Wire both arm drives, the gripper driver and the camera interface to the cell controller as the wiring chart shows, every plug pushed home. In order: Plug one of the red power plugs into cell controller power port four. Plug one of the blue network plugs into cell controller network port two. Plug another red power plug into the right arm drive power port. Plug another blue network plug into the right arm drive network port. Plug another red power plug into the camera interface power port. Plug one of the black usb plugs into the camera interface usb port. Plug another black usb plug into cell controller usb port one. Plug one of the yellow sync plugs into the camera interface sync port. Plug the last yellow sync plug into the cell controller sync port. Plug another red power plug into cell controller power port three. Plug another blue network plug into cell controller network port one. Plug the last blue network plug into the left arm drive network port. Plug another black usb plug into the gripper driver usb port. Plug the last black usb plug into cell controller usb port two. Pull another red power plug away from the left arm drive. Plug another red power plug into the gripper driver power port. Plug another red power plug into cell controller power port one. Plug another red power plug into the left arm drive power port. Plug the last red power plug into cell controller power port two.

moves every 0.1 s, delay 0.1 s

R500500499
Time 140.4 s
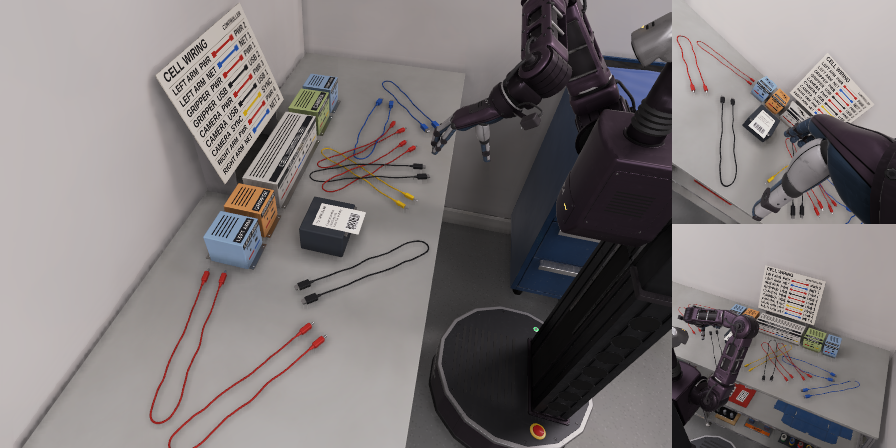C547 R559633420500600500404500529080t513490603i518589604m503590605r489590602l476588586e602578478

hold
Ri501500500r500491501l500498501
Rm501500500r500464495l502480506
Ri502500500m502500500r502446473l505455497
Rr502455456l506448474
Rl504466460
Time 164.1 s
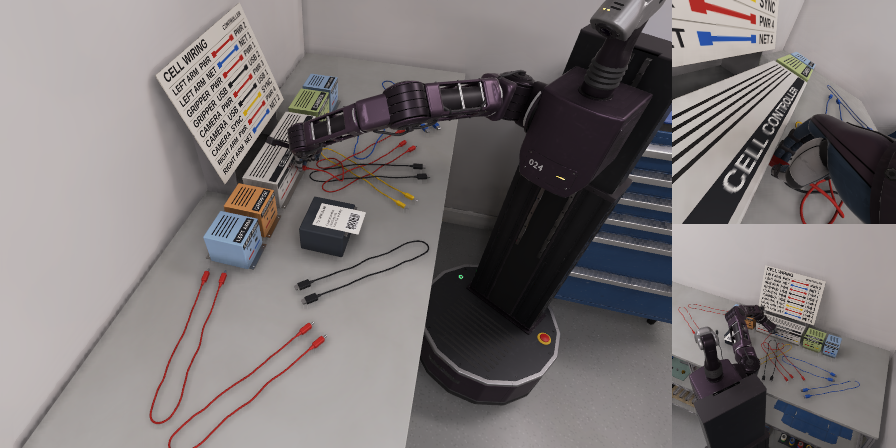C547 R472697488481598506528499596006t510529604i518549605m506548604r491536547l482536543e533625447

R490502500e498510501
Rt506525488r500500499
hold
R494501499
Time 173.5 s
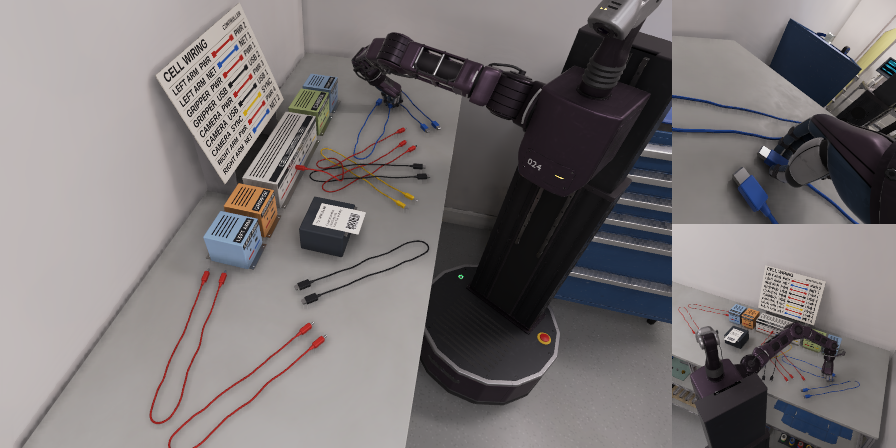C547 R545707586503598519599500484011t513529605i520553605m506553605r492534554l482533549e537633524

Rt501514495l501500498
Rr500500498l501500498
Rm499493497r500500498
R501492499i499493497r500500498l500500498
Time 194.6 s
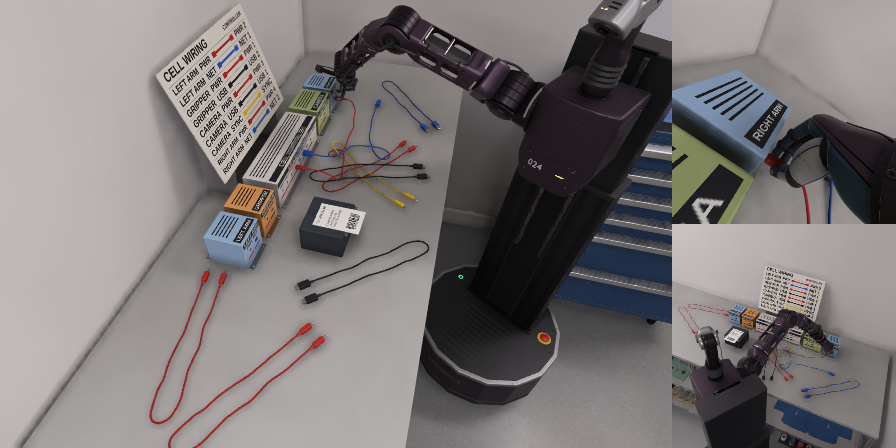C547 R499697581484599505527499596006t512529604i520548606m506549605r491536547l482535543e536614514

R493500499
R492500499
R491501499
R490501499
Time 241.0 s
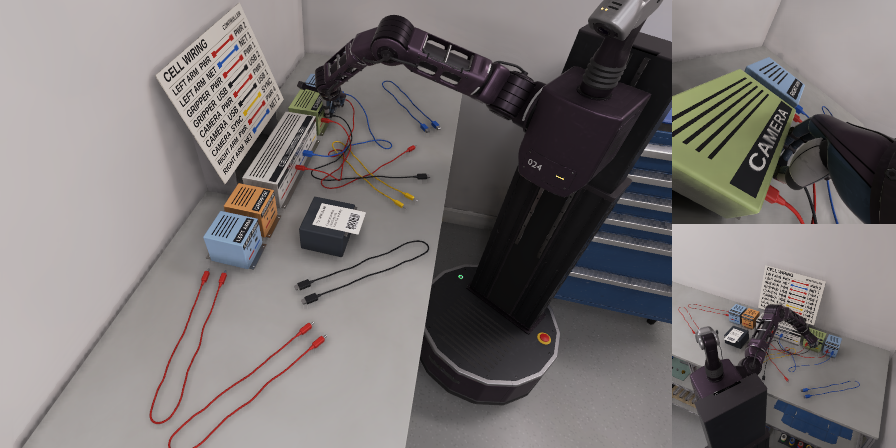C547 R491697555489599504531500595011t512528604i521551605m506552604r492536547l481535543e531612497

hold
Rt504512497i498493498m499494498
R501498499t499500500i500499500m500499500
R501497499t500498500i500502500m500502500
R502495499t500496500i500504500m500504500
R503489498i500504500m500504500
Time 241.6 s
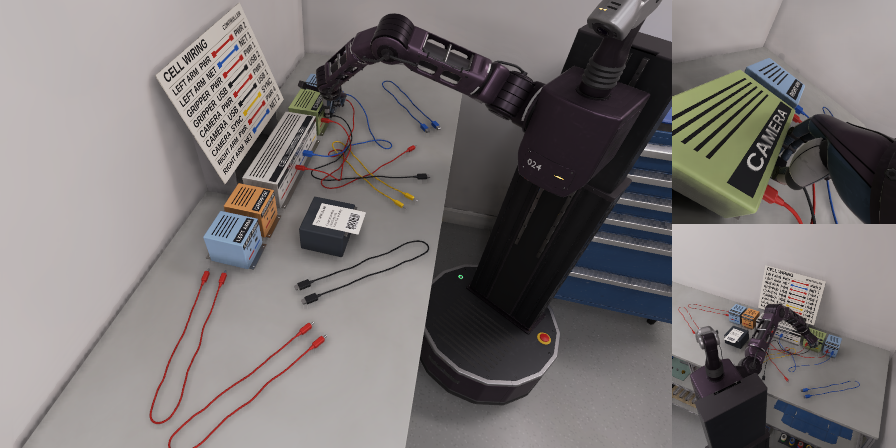C547 R491697555489599504531500595015t512525605i521553606m506554605r492536547l481535543e531611497

R505483498t501497500m500503500
R508481497i500502500m500501500r500498502l500500501
R511482497500500499500m499500500r500498505l501498503
R508488497t500499500i499500500r500499504l501497504
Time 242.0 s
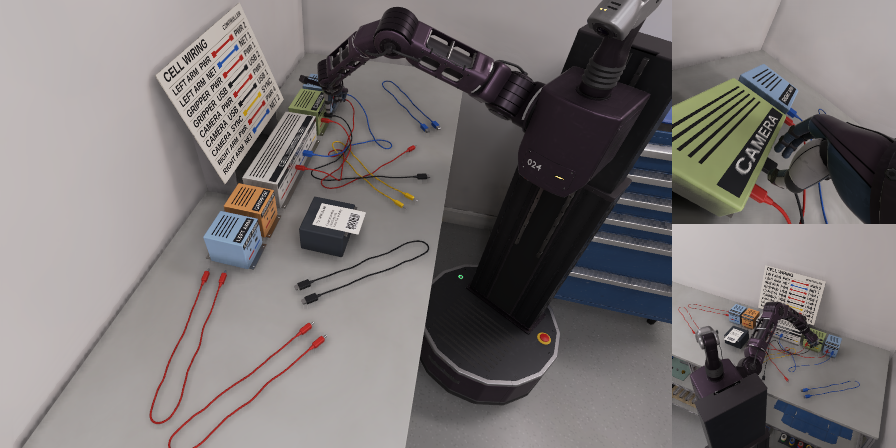C547 R493691555489599504531500595022t513522605i521557606m506557605r492535548l481535544e533605495

Rr500500506l501498504
Rl500500503
R501500500r500500504l500500502
hold
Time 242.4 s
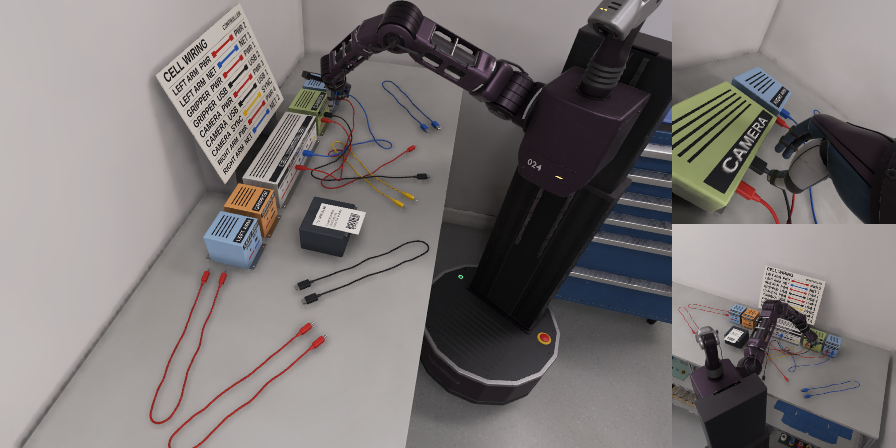C547 R494689554490599504531500595022t513522605i520557606m505557605r492534554l482533548e534604495

R503499497500503500500t500496500i500504500m500504500l500500501
R506499493500509501500l500500501
R511499487501517501500
R516498481501523501500
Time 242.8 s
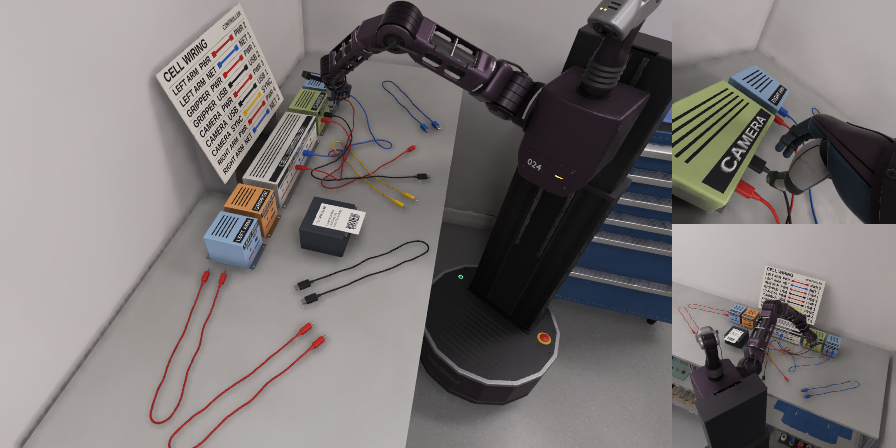C547 R496689553489599505539500592029t512519605i520560606m505560605r492534555l482533550e533604493

R520498476500526500500
R522498474499527500500
R523498473500528500500
R522498474500529499500
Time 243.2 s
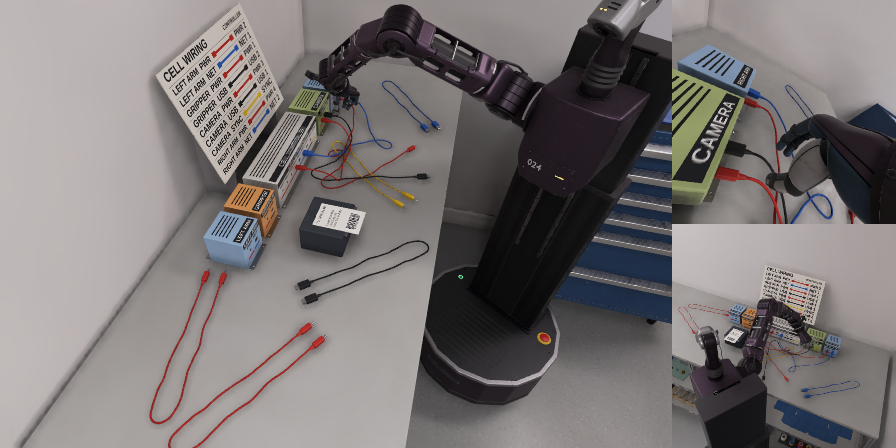C547 R503688544491599508568500573030t512518605i520561606m505561605r492534555l482533550e533603486

R523498474500529499500e500498496
R522498474499528500500e501497498
R523498474499529500500e502496497
R523499474499529500500e501497497
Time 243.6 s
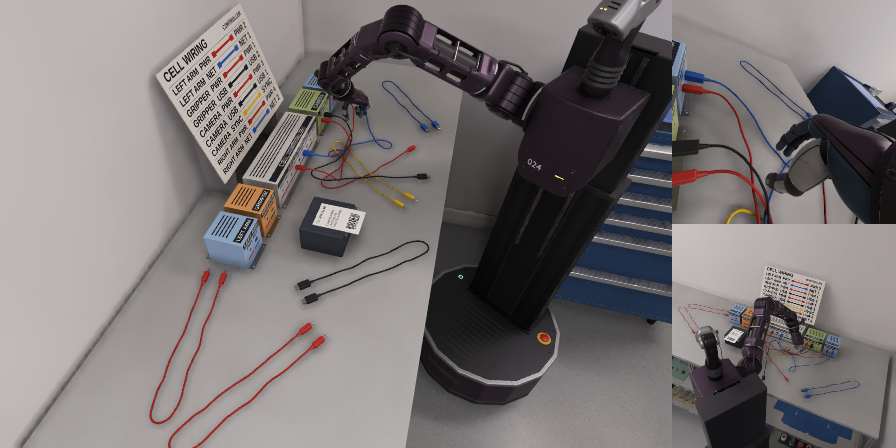C547 R512687534495599511591500542030t513518605i520561606m505561605r492534555l482533550e533602484

R522498474500529500500e502496498
R522498474500528500500
R523499475499528500500
R523500474499529499500
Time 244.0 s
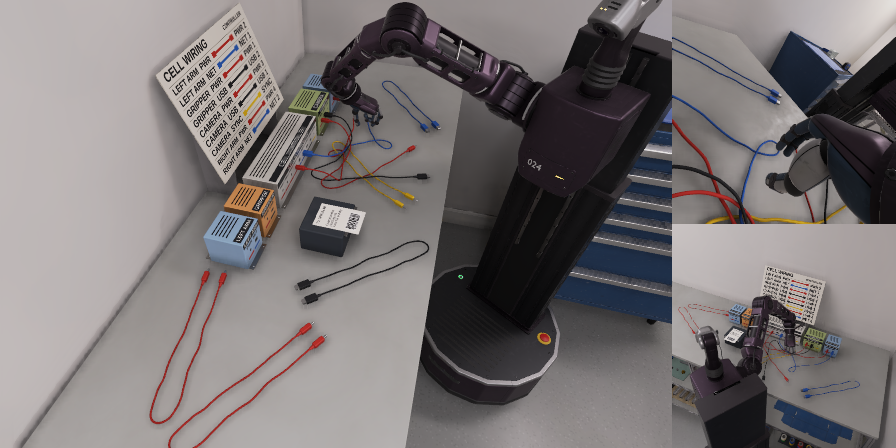C547 R521687524499599513600501503030t512518605i520561606m505561605r492534555l482533550e535599482

R522500474499529499500
R522500474500528500500
R523501475500528500500
R523501475500528500500
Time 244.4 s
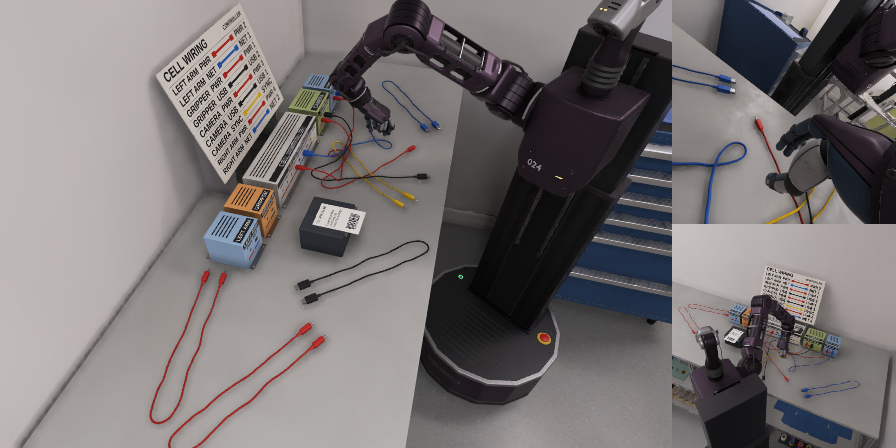C547 R530687514504599512594500465030t512518605i520561606m505561605r492534555l482533550e536596481

R522501475499528500500e507490506
R522501475499528500500e508489507
R522502475499529500500e508489507
R522502475500529500500
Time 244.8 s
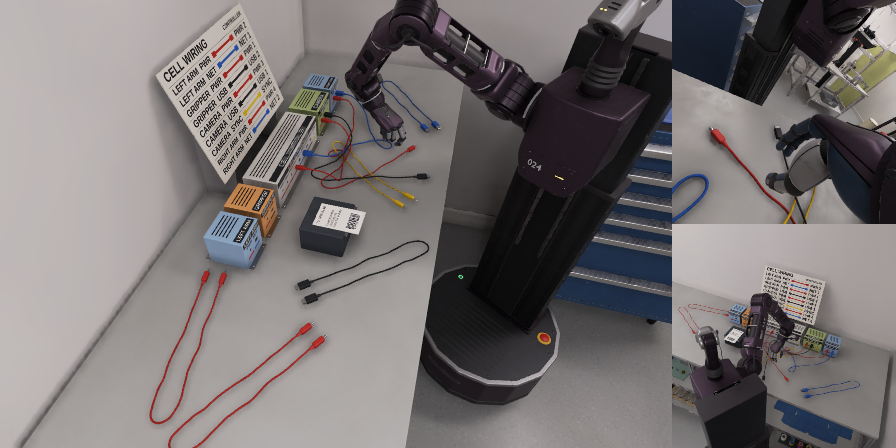C547 R539688505508599509573500432030t512518605i520561606m505561605r492534555l482533550e539592482

R522502475500528500500
R522501475500528500500
R522502476500528500500
R520504478500527500500
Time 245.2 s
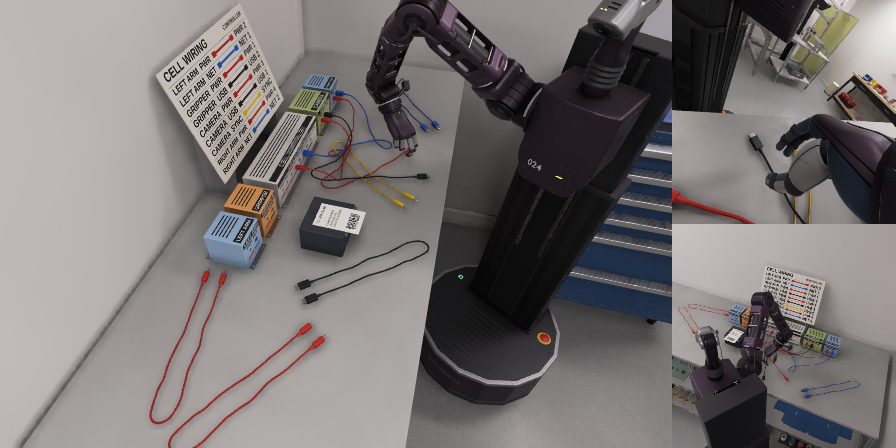C547 R548689495511599505541501409030t512518605i520561606m505561605r492534555l482533550e543587484

R515508483500523499500
R508512490500518498500
R503512496500512498500
R501507499
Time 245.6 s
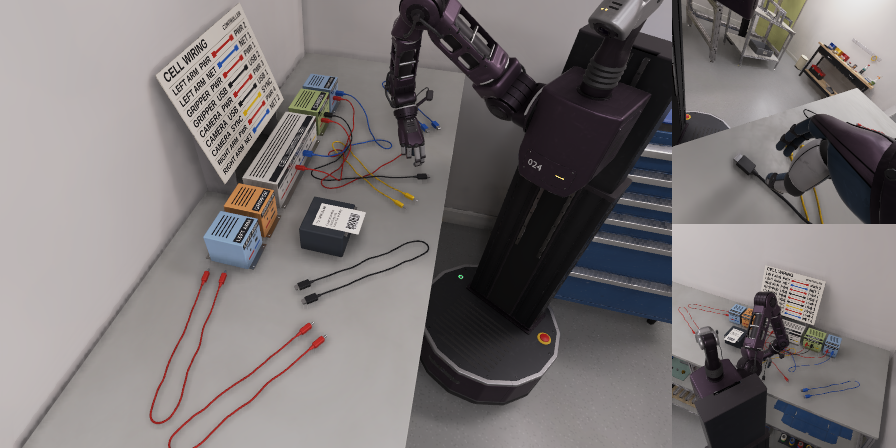C547 R553693490513599502512500401030t512518605i520561606m505561605r492534555l482533550e542589489

hold
hold
hold
hold
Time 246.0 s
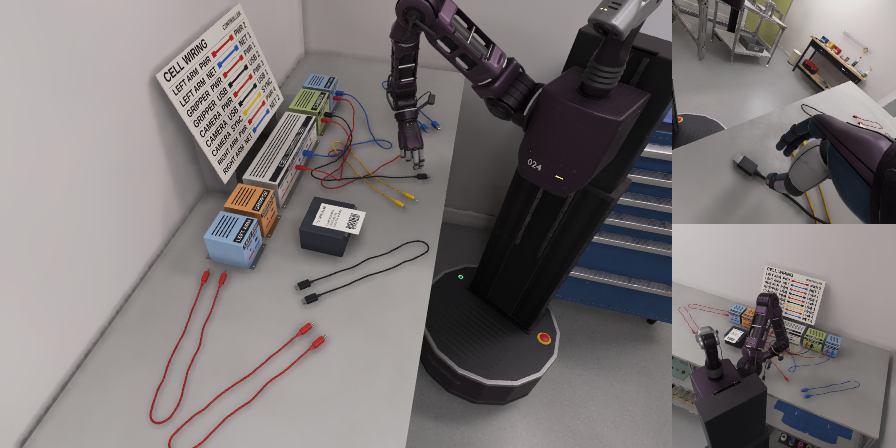C547 R553694489514599502510500400030t512518605i520561606m505561605r492534555l482533550e542589490

R505505500500501500500
R511511501500502500500
R514517502500502500500e496513525
R514518502500502501500e496515527
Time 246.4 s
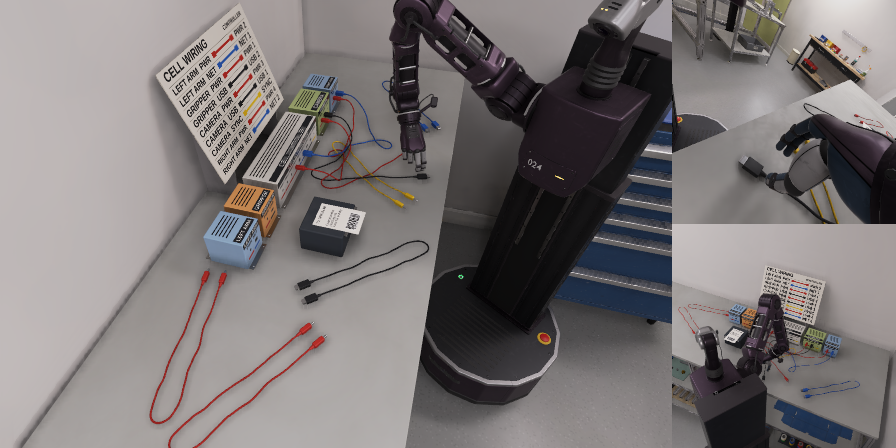C547 R556698490514599501508500400030t512518605i520561606m505561605r492534555l482533550e541592495

R510518501500502501500
R507517501
R503515500
R502512499
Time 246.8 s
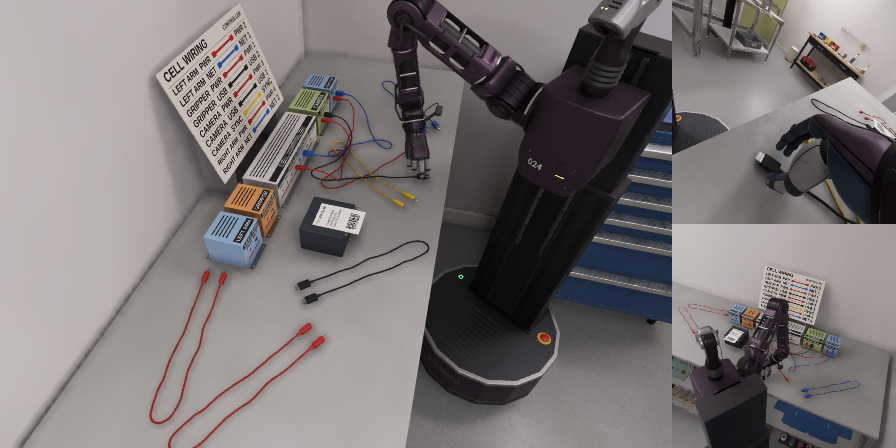C547 R559705491513599501506500400030t512518605i520561606m505561605r492534555l482533550e539598502

R501506499500500500500
hold
hold
R500501499t500506500i500493500m500495500
R500503499
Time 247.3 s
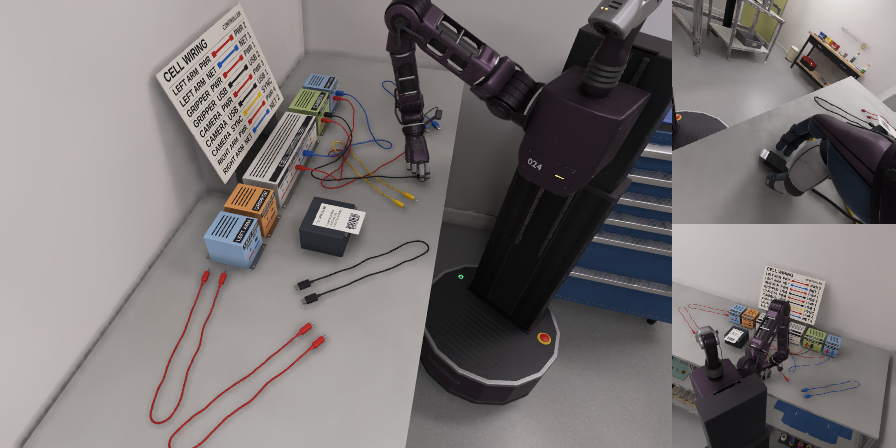C547 R559707491514599501506500400029t513519605i520560606m505560605r492534555l482533550e538599504

Rt500506500i500493499
R501501500t500505500i500493499m500495500
Rt500504500i500494500m500495500
Rt500504500
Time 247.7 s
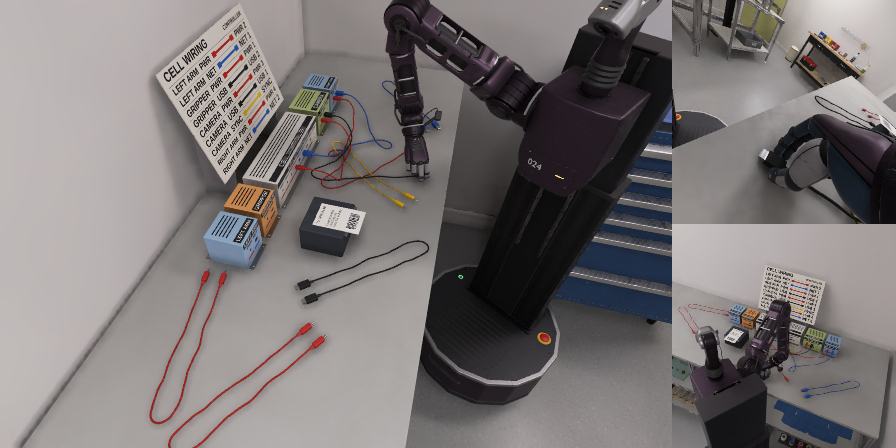C547 R559707491514599501506500400015t512525605i520552606m505554605r492534555l482533550e538600504

Rt500499500i500501500m500495500
Rt500503499i499497499m500499500
Rt501508498i499494498m500498499r500500499
Rt501514496i499492498m500497498r500500497l501500498
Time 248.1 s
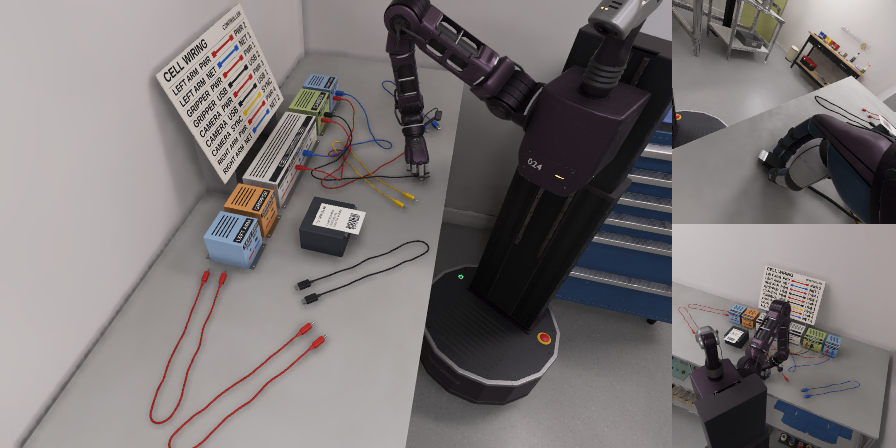C547 R559707491514599501506500400014t512524605i520550606m505552605r492534555l482533550e538600504

Rt502516495i499492497m499494497
hold
Rr500500498l501500498
Ri500503500
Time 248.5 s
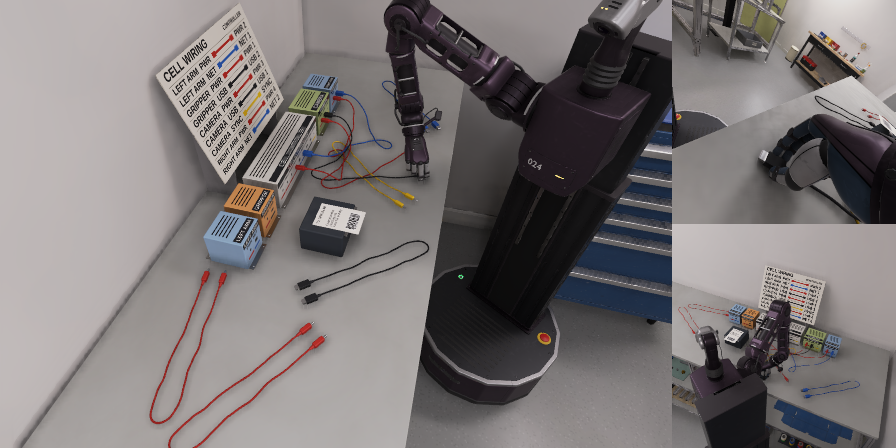C547 R559707491514599501506500400012t512526604i521550605m505552605r492534552l483533548e538600504

hold
Rt501514496i500504501
Rt500512496i500501500m500493497
Rt499511497i500497500m500492497
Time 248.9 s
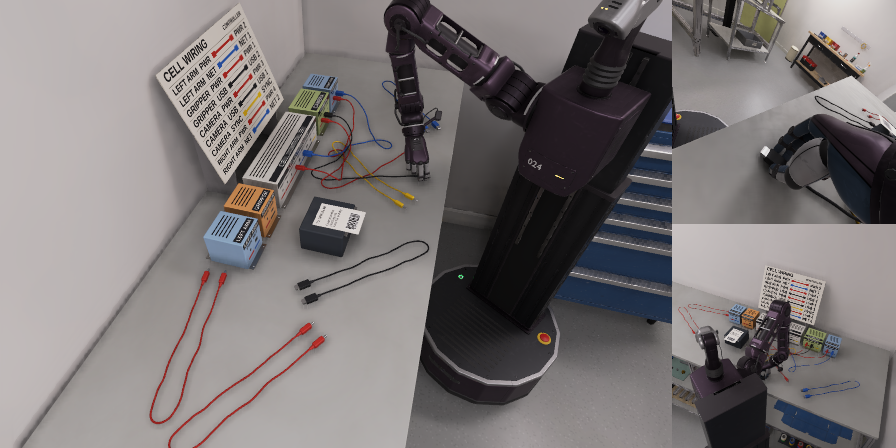C547 R559707491514599501506500400013t514529604i521556606m505553605r492534551l483533546e538600504

Rt498510497i500494499m500492497
hold
hold
hold
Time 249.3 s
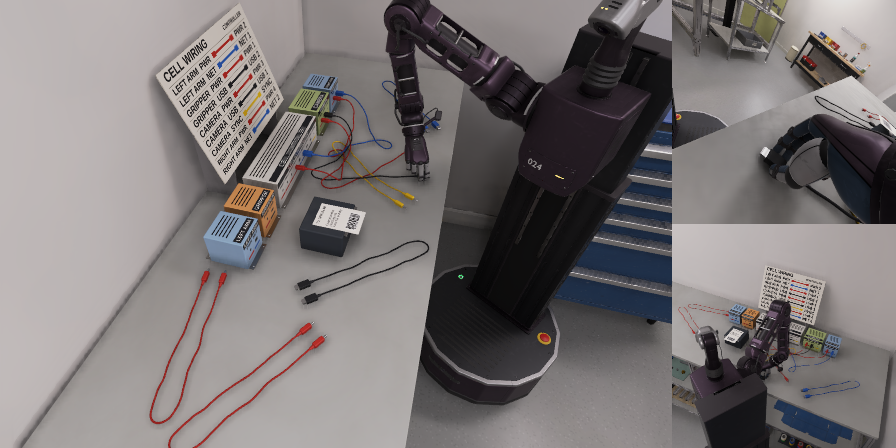C547 R559707491514599501506500400012t513528604i521554606m505553605r492534551l483533546e538600504

hold
R500487499500499500500t500504499i498494498m500498499r499500504l499500503
R499474499500497501500t501509497i498491497m500495498r499500502l499500502
R494467500500489501500t501513495i498490497m500493497r500501499l500501499
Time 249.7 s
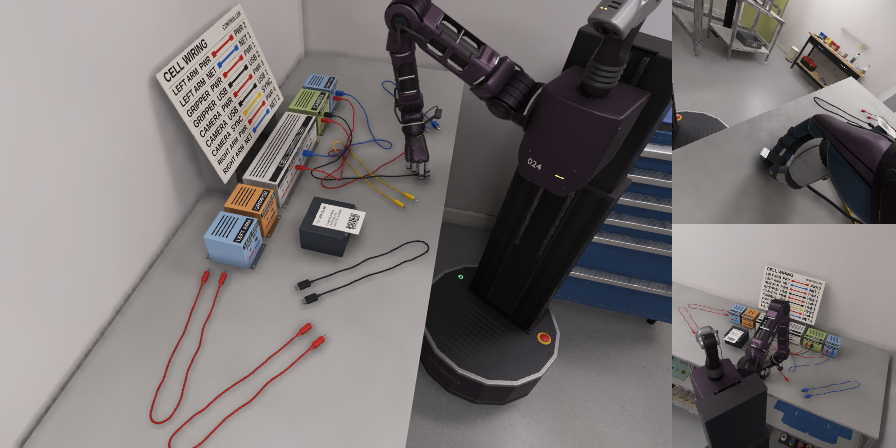C547 R559703491513599501508500400013t513527604i521553606m505553605r492534554l482533548e540596500

R488468502500481501500t501515495r500500498
R481477505500474500500i498492498r500500498
R477486506500472499500t502514496r500500498l500500498
R477493507500471499500
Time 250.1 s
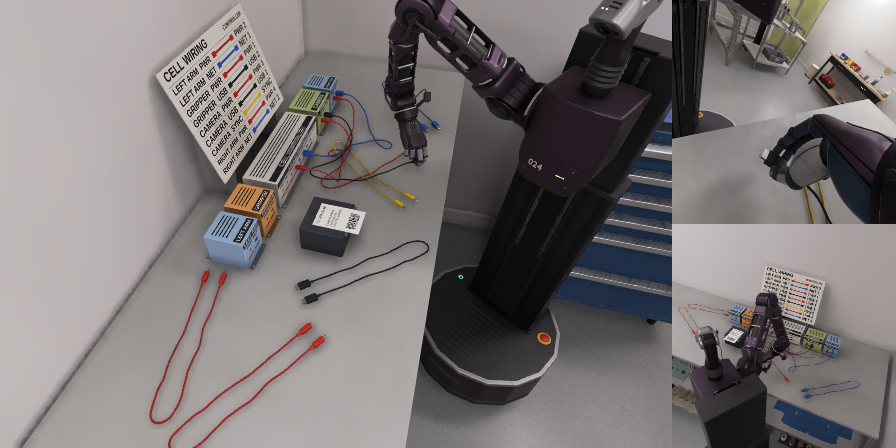C547 R552693493511599505538500407012t512528604i520552606m505553605r492534551l482534546e541590486

R477494506500471500500
R477494506500471500500r500500498l500501498
R477493505500472500500
R477494506500471500500
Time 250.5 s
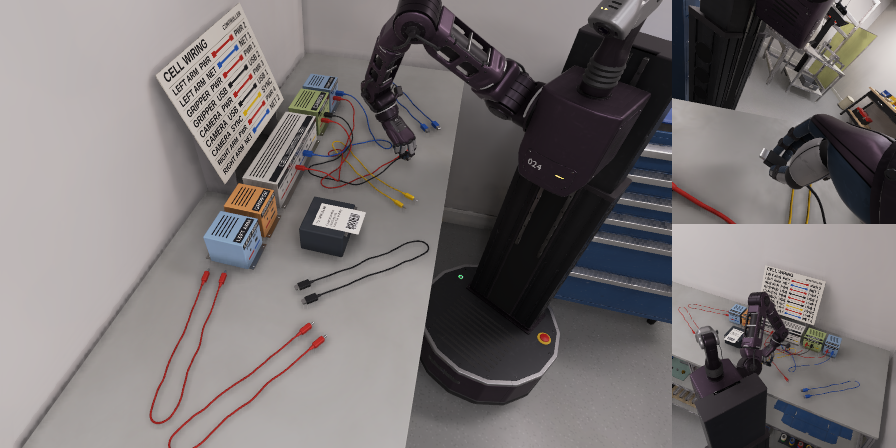C547 R543691495509599509570499429012t513528604i520552606m505553605r492534549l482534544e539592477

R477494506500471501500t502514495r500501499l500501499
R477494506500471501500
R477494506500471500500e498505489
R477495507500471500500
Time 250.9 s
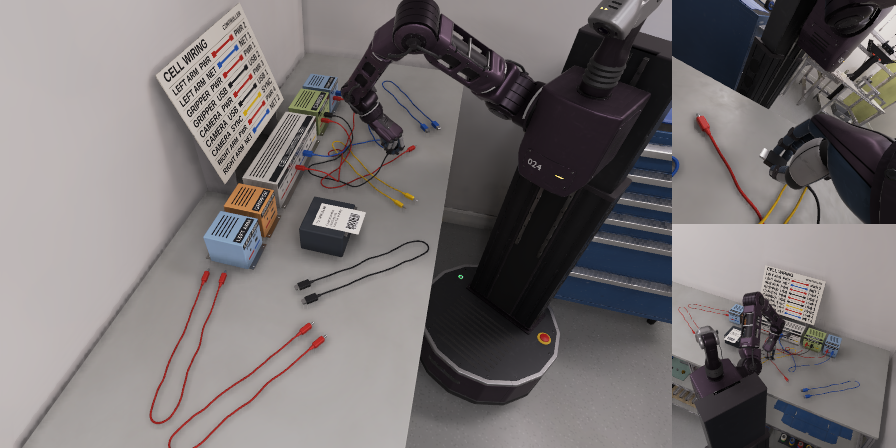C547 R533688498505599511593500463012t513528604i520552606m505553605r492535548l482535543e538594471

R478496506500472500500r499501499
R478497506500472501500
R478498506501472501500
R478499507501472501500
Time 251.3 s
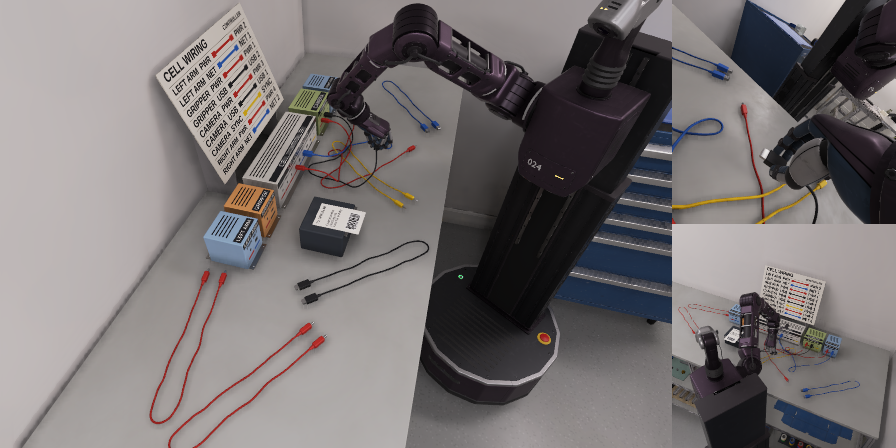C547 R523687500500599512600500501012t513528604i520552606m505553605r491536547l482535543e538596467

R477499507500471500500
R478500507500471500500
R478500506500472501500
R478500506500471501500
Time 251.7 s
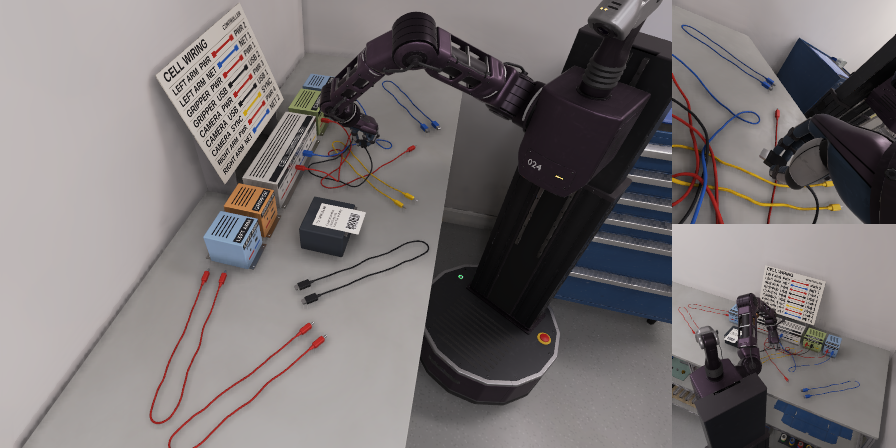C547 R514687503496599511592500539012t513528604i520552606m505553605r491536547l481535543e537598463

R478500506500471501500e500505489
R477500507500471500500
R477500507500471500500
R477500507500471501500
